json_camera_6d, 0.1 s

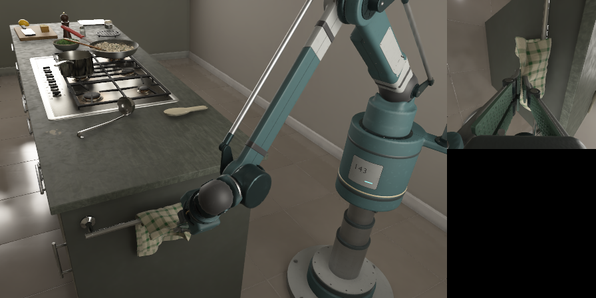R -124 234 1144, -35 39 85, -34 -90 27, 3. Camera 1641, 5 -86 -50
{"arm": {"position": [-0.124, 0.234, 1.144], "rotation": [-0.873, 0.197, -0.446, -0.341, -0.901, 0.269], "gripper": 0.003}}

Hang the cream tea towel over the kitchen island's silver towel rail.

{"arm": {"position": [-0.126, 0.269, 1.163], "rotation": [-0.876, 0.202, -0.439, -0.301, -0.938, 0.170], "gripper": 0.000}}
